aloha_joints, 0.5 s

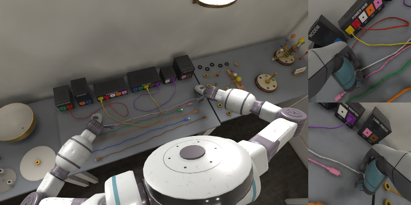R joints 54 76 -68 105 36 -44 53, 595 -495 8, -7 -10 -99, 100 -6 -7, 5, tips 24 40 133, 26 76 135, 8 55 93. L joints 39 53 -47 115 23 -69 47, 595 270 5, -6 12 -99, -99 8 7, 5, tips 24 -40 134, 27 -77 136, 9 -54 92. Torso joints 519. Base. Camera 52 148 1269, 42 -21 -88, -33 -94 7
[0.679, 0.933, -0.827, 2.011, 0.397, -1.197, 0.816, 0.04, 0.024, -0.040, 0.134, 0.027, -0.077, 0.136, 0.009, -0.054, 0.092, 0.943, 1.323, -1.186, 1.841, 0.629, -0.775, 0.928, 0.05, 0.024, 0.040, 0.133, 0.026, 0.076, 0.135, 0.008, 0.055, 0.093, 0.519, 0.000, 0.000, 0.000]

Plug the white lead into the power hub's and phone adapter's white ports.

[0.678, 0.937, -0.839, 1.997, 0.415, -1.144, 0.767, 0.04, 0.024, -0.040, 0.134, 0.026, -0.077, 0.135, 0.009, -0.054, 0.092, 0.931, 1.310, -1.187, 1.823, 0.617, -0.764, 0.933, 0.05, 0.024, 0.039, 0.134, 0.026, 0.076, 0.135, 0.008, 0.055, 0.093, 0.519, 0.000, 0.000, 0.000]
